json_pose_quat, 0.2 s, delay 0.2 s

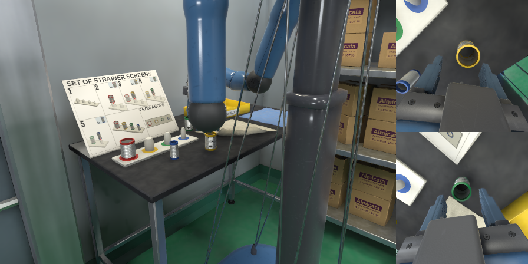R 530 -139 895, 11 13 -99, 76 -65 0, 61. L 288 -6 896, 12 -13 -98, -76 -65 -1, 69. Base. Camera -413 739 1223, 67 -67 -32, -71 -71 -2
{"right": {"position": [0.530, -0.139, 0.895], "rotation": [0.035, -0.905, -0.418, -0.078], "gripper": 0.061}, "left": {"position": [0.288, -0.006, 0.896], "rotation": [0.033, 0.904, -0.418, 0.081], "gripper": 0.069}, "base": [0.000, 0.000, 0.000]}

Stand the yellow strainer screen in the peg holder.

{"right": {"position": [0.530, -0.138, 0.895], "rotation": [0.034, -0.905, -0.418, -0.079]}, "left": {"position": [0.285, -0.019, 0.895], "rotation": [0.037, 0.901, -0.426, 0.079]}}
